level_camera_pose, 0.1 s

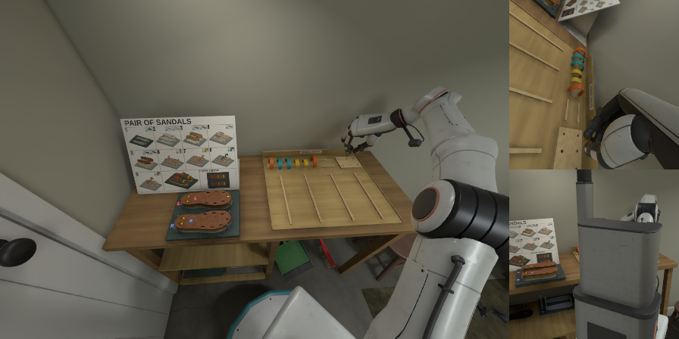R 440 485 591, 13 96 24, -90 1 43, 0, tips 21 56 176, 34 78 178, 9 75 177, -14 60 82, -31 58 74. Base. Head 43 46. Camera 1386, 0 72 69, 100 0 0
R610621398513596524410501543000t500500500i500500500m500500500r500500500l500500500 B500500500 E500500

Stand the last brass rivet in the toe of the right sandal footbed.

R600621392513596524410501543000t502506498i499496498m500499500l500500499
